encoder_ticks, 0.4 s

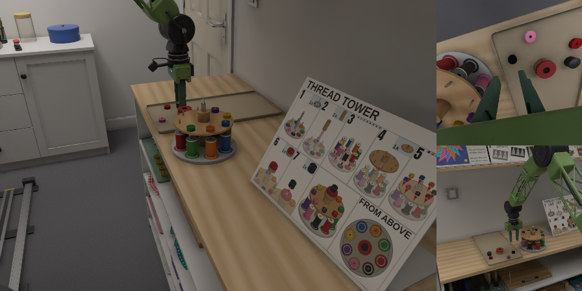R joints -6 40 102 0 39 9, 856 87 909, 0 0 -100, 4 100 0, 36. Torso joints 597. Base. Camera 535 -995 1369, 34 81 -48, 92 -39 0
1976,2498,3203,2045,2490,2151,36,597,0,0,2048

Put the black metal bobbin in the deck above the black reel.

1964,2530,3231,2048,2432,2161,36,597,0,0,2048
